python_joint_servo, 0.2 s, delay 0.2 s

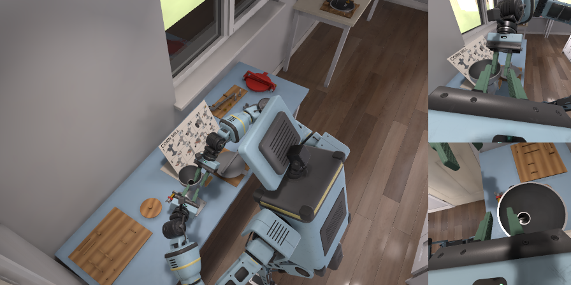R joints 126 8 -95 88 -63 46 -19, 459 171 301, -3 69 -72, 100 4 0, 30. L joints 39 73 2 121 -45 53 -61, 429 254 373, 32 -92 -22, -93 -26 -26, 34. Torso joints 442. Base. Camera -39 710 1561, 36 -48 -80, -81 -59 -1
right.servo_j([2.203, 0.140, -1.651, 1.532, -1.107, 0.795, -0.327])
right.gripper.move(0.030)
left.servo_j([0.681, 1.276, 0.031, 2.113, -0.785, 0.921, -1.068])
left.gripper.move(0.034)
torso.move(0.442)
base.move(0.000, 0.000, 0.000)

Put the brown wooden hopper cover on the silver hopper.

right.servo_j([2.268, 0.244, -1.621, 1.615, -1.098, 0.858, -0.337])
left.servo_j([0.864, 1.214, -0.175, 1.917, -0.872, 1.003, -1.082])
left.gripper.move(0.046)
